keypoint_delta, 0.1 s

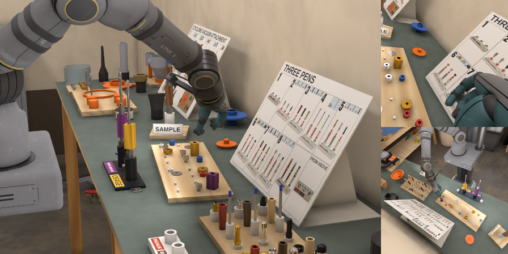R 35 412 1382, -26 94 23, 66 0 75, 20, tips 13 17 91, 14 62 91, 5 36 62. Base. Camera 1339, 0 28 96, 100 1 0

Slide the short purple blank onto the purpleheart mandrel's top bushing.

R520540486493500482487500498t500499501i500500500m500500500
